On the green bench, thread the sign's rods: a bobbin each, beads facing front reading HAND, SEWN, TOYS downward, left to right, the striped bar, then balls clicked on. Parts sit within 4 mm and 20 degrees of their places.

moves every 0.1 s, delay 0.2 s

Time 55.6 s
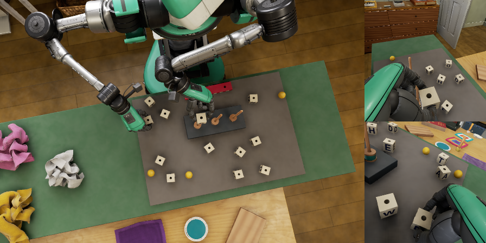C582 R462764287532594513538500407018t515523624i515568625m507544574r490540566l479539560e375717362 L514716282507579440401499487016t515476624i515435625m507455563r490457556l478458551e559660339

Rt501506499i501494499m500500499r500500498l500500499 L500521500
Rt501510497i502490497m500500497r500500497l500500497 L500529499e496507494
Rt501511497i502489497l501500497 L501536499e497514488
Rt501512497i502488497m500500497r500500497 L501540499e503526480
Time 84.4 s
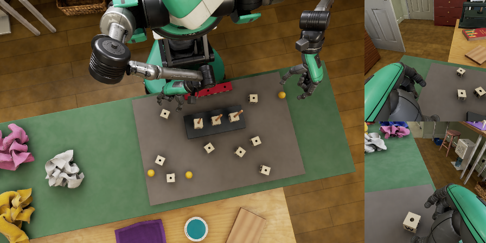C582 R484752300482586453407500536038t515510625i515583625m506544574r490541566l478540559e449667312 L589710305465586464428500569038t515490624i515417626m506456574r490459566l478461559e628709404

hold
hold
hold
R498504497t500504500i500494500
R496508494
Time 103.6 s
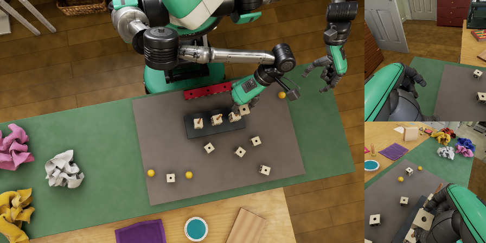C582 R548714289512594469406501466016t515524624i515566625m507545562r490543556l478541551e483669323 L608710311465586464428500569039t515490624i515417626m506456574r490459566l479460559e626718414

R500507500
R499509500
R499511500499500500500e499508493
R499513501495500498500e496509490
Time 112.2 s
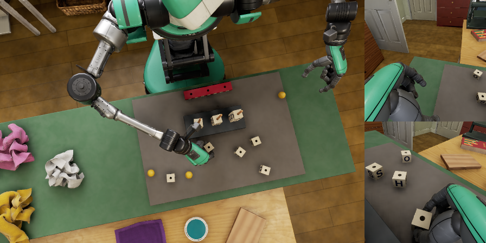C582 R525764259540587529559500419016t515523625i516565626m506544570r490540562l479539556e416710305 L608710311465586464428500569039t515490624i515417626m506456574r490459566l479460559e626718414

R500462502500509500500 L488519468500496500500
R499463502500514500500m500500497r500501498l500501498e495475505 L485523462500493500500
R499469502500518500500e497474505 L483525458499491500500
R500473503500520500500 L483526456499490500500
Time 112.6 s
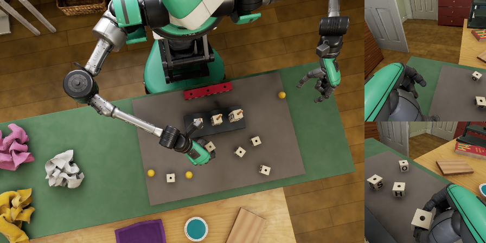C582 R525753259542587526553499415016t515524624i516565626m506544566r490540559l479540553e415705306 L605716302466586463426500567039t515490624i515417626m506456574r490459566l479460559e627714409

R500477503501520500500t502512497m500501498r499501499l500501499 L483527456500490500500
R500477503501519499500 L483527456500490500500
R500477503500519499500 L483527456499489500500
R500477503500520500500r500501499 L484527456499489500500e488482449
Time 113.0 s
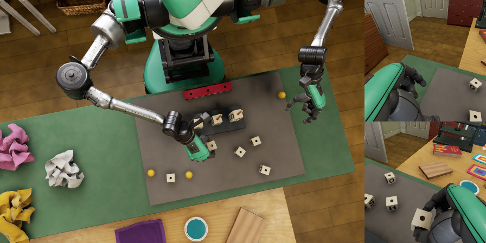C582 R525742260547587514529499404016t515524624i516565626m506544564r490541557l479541552e414696308 L598726284471587459418500557039t515490624i515417626m506456574r490459566l479460559e629705393

R501477504500520500500 L484527456500490500500
R501478505500520500500 L484526455500490500500
R501479506500520500500 L483527456499490500500
R501478507500519500500 L484526457499491500500
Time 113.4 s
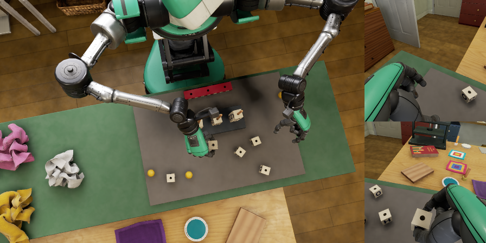C582 R525732260550587500502499400016t516524624i516565626m506545563r490542556l478541551e417690308 L592737266477587456411500545039t515490624i515417626m506456574r490459566l479460559e625698372

R501478509501519500500 L486524463499493500500
R501479511501519500500 L489521469500495500500
R502480513500520500500e522479502 L492518478
R503481514500520500500e525478503 L495514486
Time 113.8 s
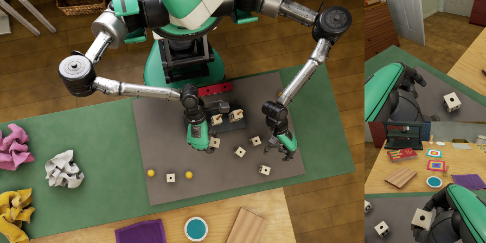C582 R525724262548587487475499403016t516524624i516565626m506545563r490542556l478541551e423683308 L586748249482587453406500535039t515490624i515417626m506456574r490459566l479460559e616697353

R503482515500519500500 L498510494
R503483517500519500500 L500504498
R502485518500519500500
R503487519501520500500
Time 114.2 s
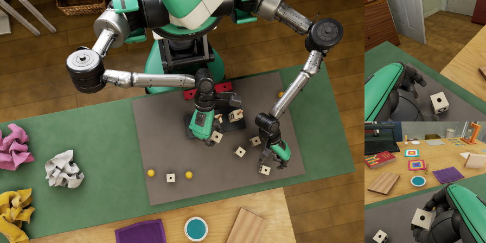C582 R525716267543586474449499414016t516524624i516565626m506545563r490542556l478541551e432675309 L583755243483587453406500533039t515490624i515417626m506456574r490459566l479460559e611699346

R503488520501520500500e529483508
R504489521500519500500e529479513
R503491522500519500500e529478516
R503493522501519500500e529479518
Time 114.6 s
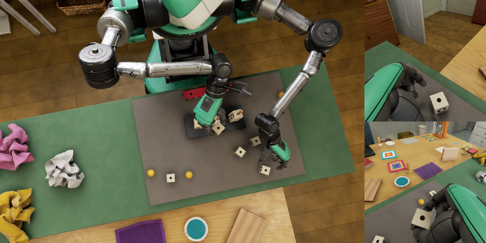C582 R526711274535586463428500431016t516524624i516565626m506545563r490542556l478541551e443669311 L583755242483587453405500533039t515490624i515417626m506456574r490459566l479460559e611700346

R503495523501519500500e529483517
R504498525500519500500e529487516
R504501528500517500500e527488516 L500500500
R504506529501514500500e523490515
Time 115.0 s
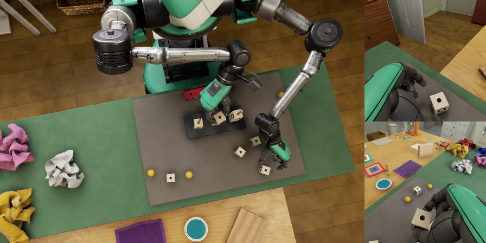C582 R527708282524586455412500453016t516524624i516565626m506545563r490542556l478541551e454661318 L583755242483587453405500533039t515490624i515417626m506456574r490459566l479460559e611700346

R503508526501510500500
R502509519
R501506512500502500500
hold
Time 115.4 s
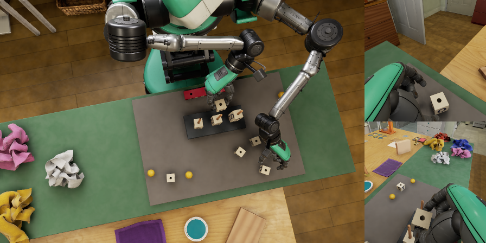C582 R528709293514586451404500472016t516524624i516565626m506545563r490542556l478541551e463657323 L583755242483586453405500533039t515490624i515417626m506456574r490459566l479460559e611700346

R500501502
hold
hold
R501501495501500500500 L499504498t500498500i500501500
R502501488501501501500 L498509495t500496500i500504500
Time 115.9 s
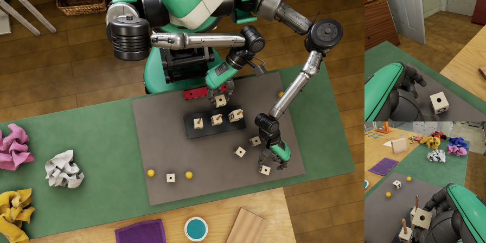C582 R528711296513586451404500473016t516524624i516565626m506545563r490542556l478541551e465657324 L583755242483587453405500533039t515490624i515417626m506456574r490459566l479460559e611700346

R503502481501501501500 L497514492t500496500
R504502478501501501500 L497516491t500496500i500504500
R503502480501501500500 L497516492t500496500i500505500
R502502485501501500500e503509493 L497514493t500496500i500505500
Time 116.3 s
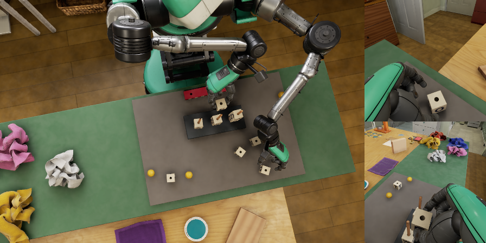C582 R529712293512587452403499474016t516524624i516565626m506545563r490542556l478541551e466658323 L583757241483586453406500533035t515488625i515419626m506456574r490459566l479460559e610701344

R501503492e502508494 L498509495t500496500i500506500e494502495
R501505497 L499505497t500496500i500506500
R501504500 L499501498499500500500t500496500i500507500
R500505501 Lt500496500i500507500
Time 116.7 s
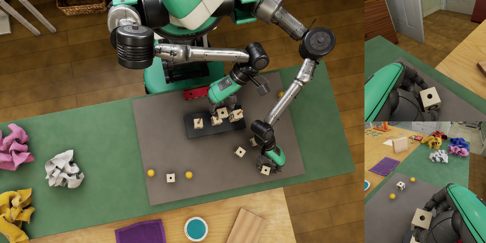C582 R530713286511588453403499476016t516524624i516565626m506545563r490542556l478541551e467662320 L582764238483587453406500533027t515483625i515425626m506456574r490459566l479460559e608704341

R500506501 Lt500496500i500507500
R499508500e500507494 Lt500495500i500507500
R499510500e501508493 Lt500498500i500503499
R500513500 Lt500495499i500506498
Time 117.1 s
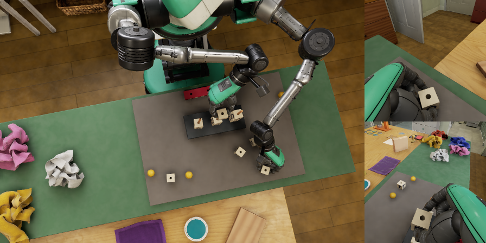C582 R530715286511588453403499475016t516524624i516565626m506545563r490542556l478541551e467662319 L582765237483586452406500533018t515478625i515433626m506456574r490459566l479460559e607703340

R500518500 Lt500491498i501510497m500500498r500500498l500500498
R500524501e503514490 Lt501487497i502513496m500500497r500500497
R500527500e502520486 Lm500500497l501500497
R500526500e504520487 Lt501487497m500500497r500500497
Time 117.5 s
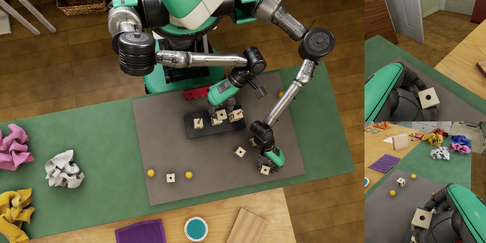C582 R530721286511588453403499475016t516524624i516565626m506545563r490542556l478541551e467665317 L582765237483586452406500533017t515478625i515435626m506456574r490459565l479460559e607703340

R499523500t501512498i501488496r500501499 Lm500500497r500500497l501499498
R499519501e501513492 Lm500500497l500500498
R500516500e501514492 Lm500500497r500500497l500500498
R500513500e502515492
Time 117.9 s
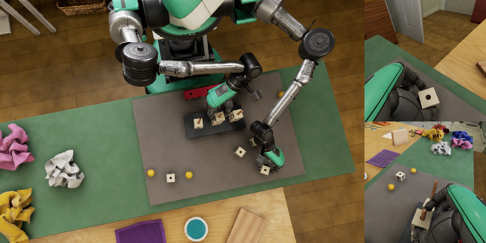C582 R530730286511588453403499475016t516524624i516565626m506545563r490542556l478541551e468672312 L582765237483586452406500533016t515477624i516436625m506456570r490460562l479460556e607703340

R500509500 Lm500500497r500499497l500499498
R500506500
Lm500500497l500499498
Lm500499498r499499499
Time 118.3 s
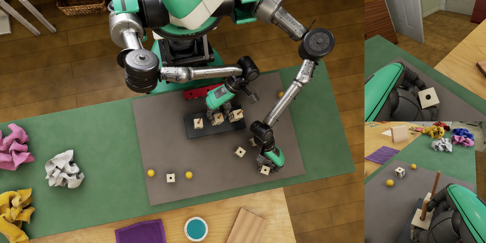C582 R530737286511588453403499475017t516523625i515564625m506545563r490543556l478541551e469678309 L582765237483586452406500533016t515477624i516436625m506456566r490459558l479460553e607703340

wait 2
R500501501t501506499i501494499 Lm500500499r500499499l500499499
Rt501500500i500499500
Rt500499500i500501500
R500501500t499498500i500501500
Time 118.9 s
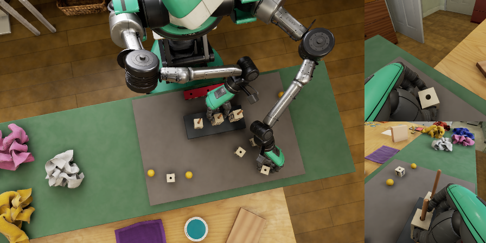C582 R530738286511587453403499475017t517523625i515565625m506545563r490543556l478541551e469678309 L582765237483586452406500533016t515477624i516436625m506455563r490458556l478458551e607703340

Rt499498500i500502500
Rt500497500i500503500
Rt500493500i500510500m500499504r500498504l500500502
R499499501t499489500i500515500m500499506l500499503
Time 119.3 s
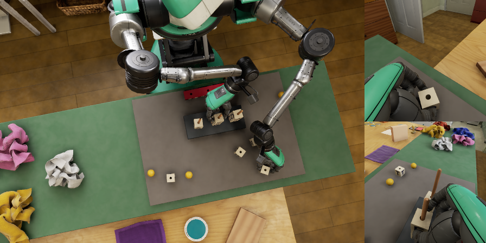C582 R530738286511588453403499475020t516520625i515566625m506545563r490543556l478541551e469678309 L582765237483586452406500533016t515477624i516436625m506455562r490457556l478458551e607703340

R498496505t499492500i500513500m500500506r500498507l501498506
R496492509m500500506e499488506 L500498501
R492486516m500500505r500500504l500500503e495475513 L499492501
R485481520m500499504r500500502l500500502e490466519 L497484503
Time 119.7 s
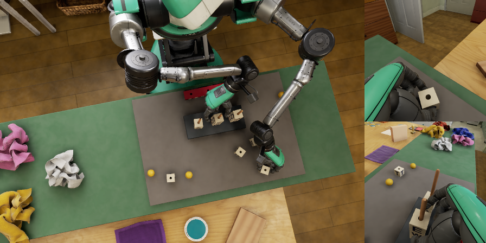C582 R530738287511588453403499475036t515511625i515580625m506544568r490541560l478540554e469678309 L582765237483586452406500533016t515477624i516436625m506455562r490457556l478458551e607703340

R476475518500497500500r500500502l500500502e477461522 L493475506
R467472510500493500500m500500501r500500502e462467517 L489467510500499499500
R459471501500488500500e445477510 L481459514500498500500
R455473494500483500500e433489506 L476457519500496500500
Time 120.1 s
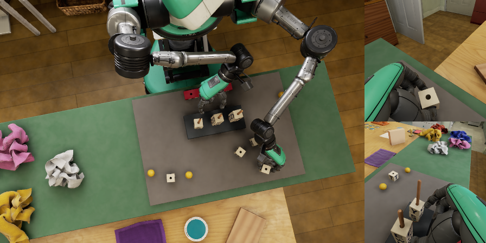C582 R522729293513587453404499472038t515510625i515583625m506543574r490541565l478539559e464666316 L580758238483586452405500533016t515477624i516436625m506455562r490457556l478458551e608701341

R453476490500481500500e425497508 L471457522500493500500
R452480490500481500500e422510508 L469460524501492500500
R451482490500481500500 L467462526501492500500
R451483489499481500500 L466464527501491500500
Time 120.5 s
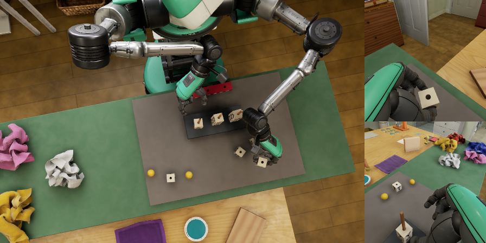C582 R507720292522587457411500454038t515510625i515583625m506543574r490541566l479540559e438659320 L572743245486586451404500527016t515477624i516436625m506455562r490457556l478458551e607694342

R451485489499481500500 L463466529500491500500
R450487489499481500500e428550527 L461469530500491500500e477478491
R449489489500481500500e435559532 L461472531501491500500e472469494
R449491488500481500500e445563537 L460473531501491500500e466460499
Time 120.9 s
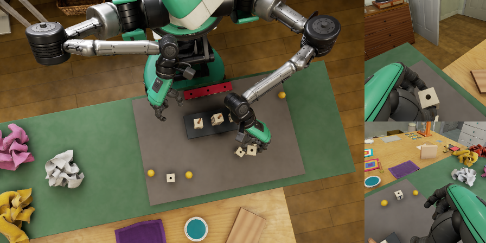C582 R486713287535587465430500429038t515510625i515583625m506543574r490541566l479540559e406670326 L557727257493586449401500514016t515477624i516436625m506455562r490457556l478458551e601686340

R449494489499482500500 L459476532501491500500e461456504
R449496489499484500500 L458479533501491500500e457456508
R454498491499488501500 L458483534501491500500e454459511
R462500492500492501500 L457486534501491500500e455471507
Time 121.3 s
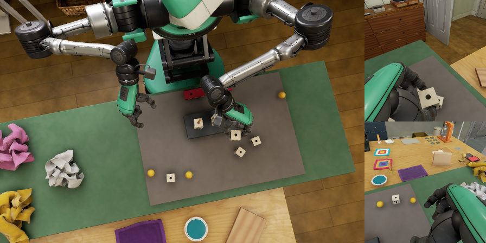C582 R469710283543587475448501415038t515510625i515583625m506543574r490541566l479540559e383694341 L543717268498586449400500503016t515477624i516436625m506455562r490457556l478458551e588672339

R473501494500496501500 L458491533500492500500e461484502
R482501496500498500500 L460495531500494501500e466492498
R491500498 L465499528501496501500
L471500523501497500500
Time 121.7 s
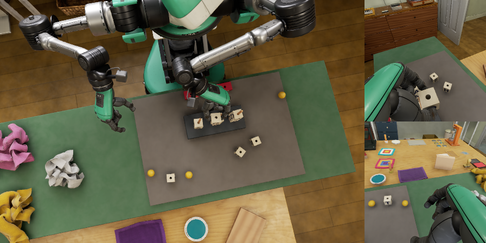C582 R452709280545587480460500408038t515510625i515583625m506544574r490541566l479540559e376707354 L524711283506586449400501490016t515477624i516436625m506455562r490457556l478458551e571659342

L479502517
L486502511
L492501506
hold
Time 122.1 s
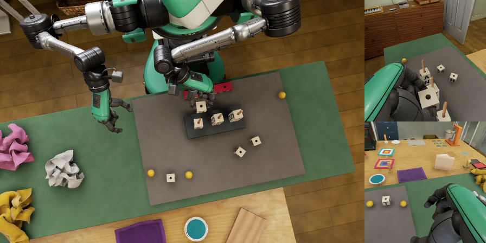C582 R450709280546587480460500408038t515510625i515583625m506544574r490541566l479540559e376709355 L513711292507586450401501487016t515477624i516436625m506455562r490457556l478458551e561658341

hold
L501500500
R500500500
L501501497
L502501492499500501500
L503502486
